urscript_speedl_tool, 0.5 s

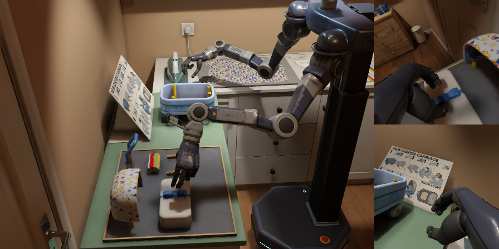R -17 846 1868, -39 77 -51, -86 -50 -9, 30, tips 15 24 124, 24 69 125, 7 69 125, -10 40 66, -22 39 60. L -66 835 987, -31 95 1, 1 -1 100, 42, tips 15 -18 124, 24 -75 126, 6 -75 125, -10 -41 66, -21 -39 59. Base. Camera 973, -2 53 85, 100 3 0

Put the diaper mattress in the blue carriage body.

speedl(in_tool([0.000, 0.000, 0.000, 0.00, 0.00, 0.00]), a=5) # right
rq_move(174) # right
set_thumb([0.000, 0.000, 0.000]) # right
set_index([0.000, 0.000, 0.000]) # right
set_middle([0.000, 0.000, 0.000]) # right
set_ring([0.000, 0.000, 0.000]) # right
set_little([0.000, 0.000, 0.000]) # right
speedl(in_tool([0.006, -0.018, 0.003, 0.03, 0.00, -0.07]), a=5) # left
rq_move(143) # left
set_thumb([0.000, 0.000, 0.000]) # left
set_index([0.000, 0.000, 0.000]) # left
set_middle([0.000, 0.000, 0.000]) # left
set_ring([0.000, 0.000, 0.000]) # left
set_little([0.000, 0.000, 0.000]) # left
set_base([0.000, 0.000, 0.000])
